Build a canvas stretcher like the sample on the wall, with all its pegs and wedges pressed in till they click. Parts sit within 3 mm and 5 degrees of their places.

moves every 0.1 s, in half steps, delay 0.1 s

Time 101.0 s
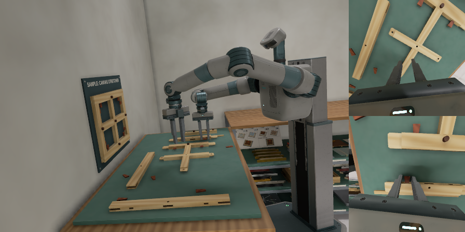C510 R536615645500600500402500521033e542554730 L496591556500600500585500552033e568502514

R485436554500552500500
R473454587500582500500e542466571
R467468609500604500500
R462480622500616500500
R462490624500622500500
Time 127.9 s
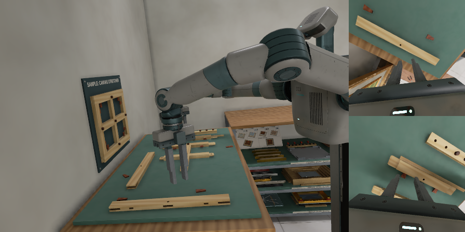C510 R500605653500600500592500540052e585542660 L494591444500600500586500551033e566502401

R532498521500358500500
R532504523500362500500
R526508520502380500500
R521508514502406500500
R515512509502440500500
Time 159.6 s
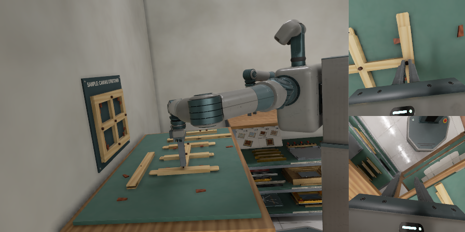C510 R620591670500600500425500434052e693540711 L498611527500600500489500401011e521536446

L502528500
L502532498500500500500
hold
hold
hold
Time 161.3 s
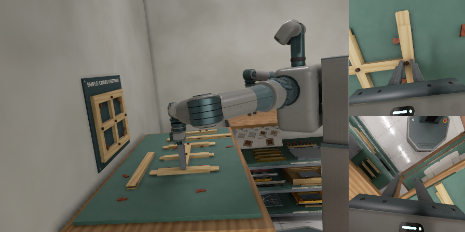C510 R620591670500600500425500434052e693540711 L498612527500600500489500401026e521536446

L448444456
L418450431500504500500
L396458413500506500500
L383470402500506500500
L377480398498508502500
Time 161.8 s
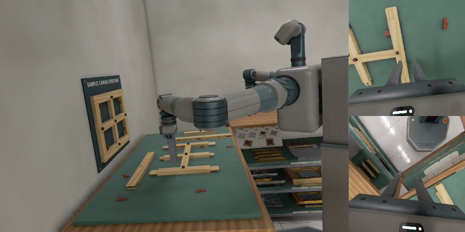C510 R620591670500600500425500434052e693540711 L486602518500600500487500401033e524537442

L375490398498508502500
L375496398498508502500
L375500398498506502500
L375506396498506502500
L377522396498506502500
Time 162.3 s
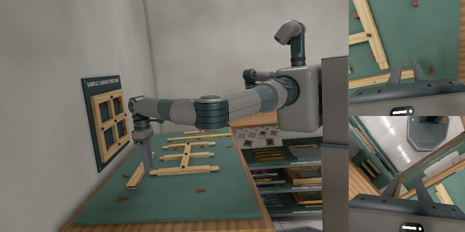C510 R620591670500600500425500434052e693540711 L460600497501600501482501402033e524537442

L379538400498506504500e456476554
L394542413498506504500
L416538431
L450528456
L476524478
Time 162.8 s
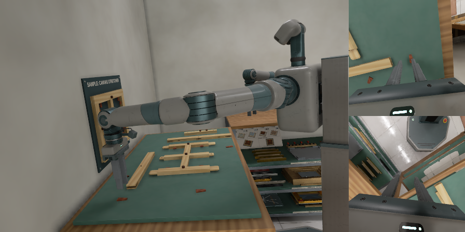C510 R620591670500600500425500434052e693540711 L436606478501600501478501402033e517533451

L493516493
L500510500
hold
hold
L502498500
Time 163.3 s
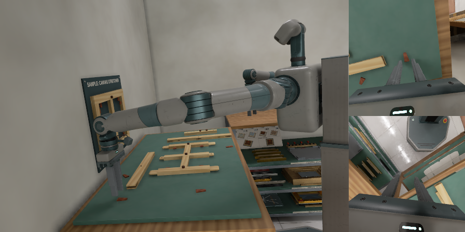C510 R620591670500600500425500434052e693540711 L433610475500600500477500403033e515534454

hold
hold
L504520500
L504540500500502500500
L504544500
L502532500
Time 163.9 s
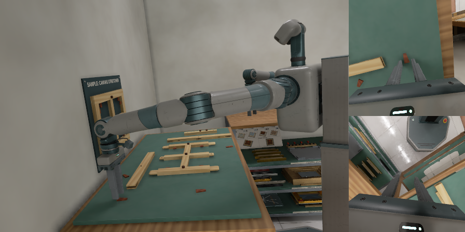C510 R620591670500600500425500434052e693540711 L433615475500600500477500403033e515534454

hold
hold
hold
L504500500500500500467
hold
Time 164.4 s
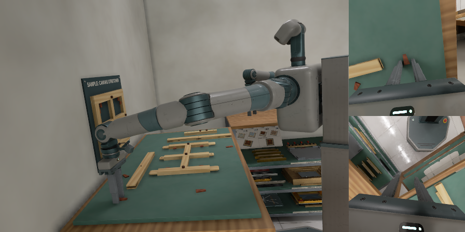C510 R620591670500600500425500434052e693540711 L433618475500600500477500403031e514535454

hold
hold
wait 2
L504458500
L506422505500498500500
L515406537500490500500
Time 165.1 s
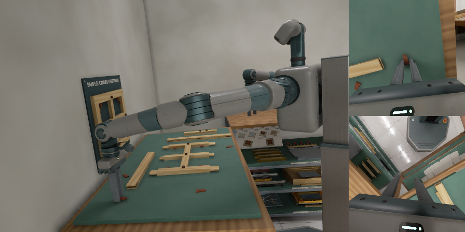C510 R620591670500600500425500434052e693540711 L433615475500600500477500403019e515535454

L528418572500480500500
L542442615498470500500
L552460644500462500500e486478521
L560476659500458500500
L562484665502456500500
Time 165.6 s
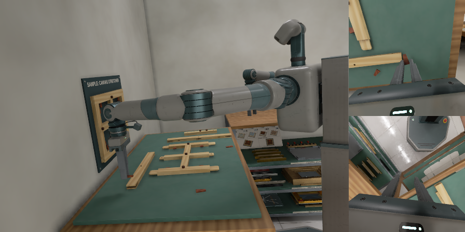C510 R620591670500600500425500434052e693540711 L440602495499600499494499400019e515532454

L564490665502456498500
L564492667502456498500
L562494667502456500500e460472576
L564496667502454500500e459466586
L562494665502454500500
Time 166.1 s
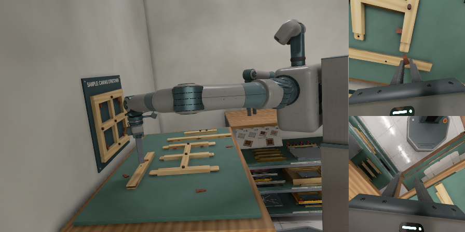C510 R620591670500600500425500434052e693540711 L452600529500600499526499403019e509527464

L562494665502454500500
L562496665502456500500
L562498667502456500500e465472625
L562500665502456500500e469472633
L562500667502454500500e476474641
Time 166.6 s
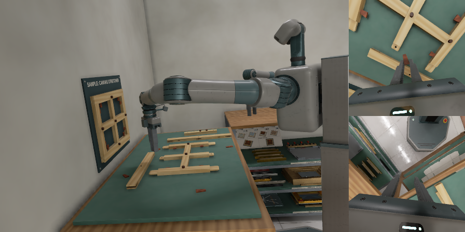C510 R620591670500600500425500434052e693540711 L466600567500600499558500419019e500519490

L562500665500454500500e482480646
L562500665502454500500e489484651
L562502665502456500500
L562504665502456500500
L562504665502456500500
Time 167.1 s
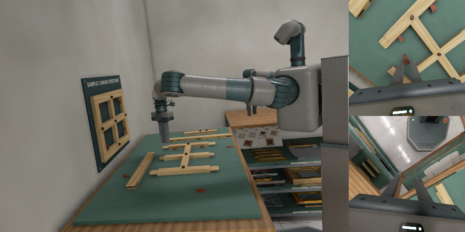C510 R620591670500600500425500434052e693540711 L478600602500600499581500442019e498515521

L562508665500456500500
L560524665502456502500
L560544659502456502500
L552550636502462502500
L541544607502472502500
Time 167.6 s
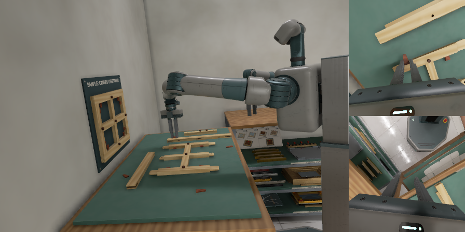C510 R621591670500600500425500434052e693540711 L490607636500600499595499470019e505519554

L524534564502482502500
L511526529
L503518506
L500510498
hold
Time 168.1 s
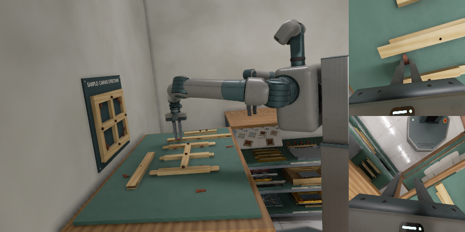C510 R621591670500600500425500434052e693540711 L493612644500600500597500477019e508523563

hold
hold
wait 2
L499498494
hold
L499498494
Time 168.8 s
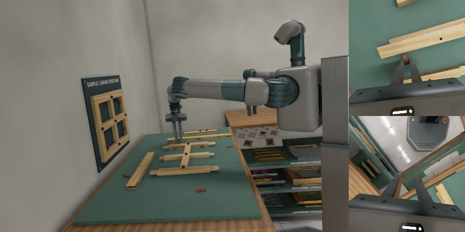C510 R621591670500600500425500434052e693540711 L493613644499600500597500477019e507524562

hold
hold
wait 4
L498512498
L496524500500500498500
L496524502
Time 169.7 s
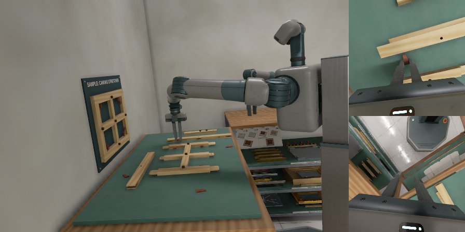C510 R621591670500600500425500434052e693540711 L493613644500600500597500477019e507524562

L499514506
L501504508
L503498510
L503498512
L503498512
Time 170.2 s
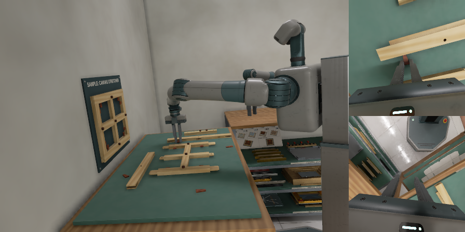C510 R621591670500600500425500434052e693540711 L493616646500600500597499477019e508527564

L503498510
hold
hold
hold
L501500506
L501500516
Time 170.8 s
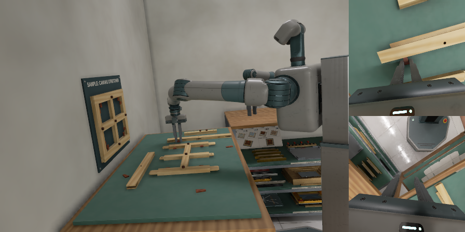C510 R621591670500600500425500434052e693540711 L493616648500600500597500477019e509527567

L504502522
L504502522
L504504522
hold
hold
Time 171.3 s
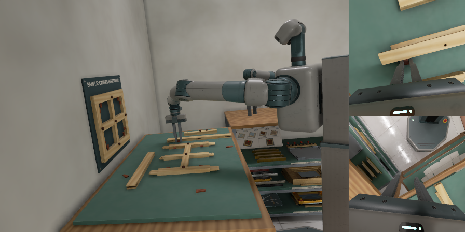C510 R620591670500600500425500434052e692540711 L493616649501600497597499478019e512529571

hold
hold
hold
L503500506
L502498498
L502498496
